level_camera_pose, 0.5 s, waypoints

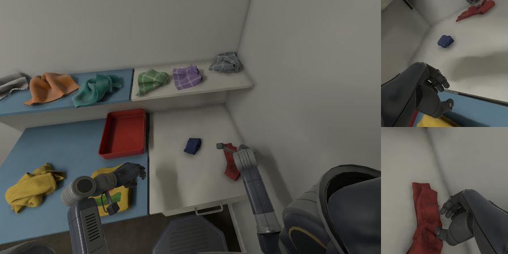R 234 672 316, -1 100 -2, 54 2 84, 27, tips 15 26 124, 21 68 125, 4 68 125, -12 68 122, -27 71 109. L -229 639 202, 6 100 7, -64 9 -76, 23, tips 15 -28 124, 21 -66 125, 4 -66 125, -12 -66 121, -28 -68 109. Base. Head -10 52. Camera 1490, 0 79 61, 100 0 0
R559668329499600498554502584027t500500500i500500500m500500500r500500500l500500500 L443660300506600507436509424023t500500500i500500500m500500500r500500500l500500500 B500500500 E500500

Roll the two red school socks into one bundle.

R555670349500600495501505600028t500499500m500501500l499500500 L443660300506600507436509424024m500501500l500500499
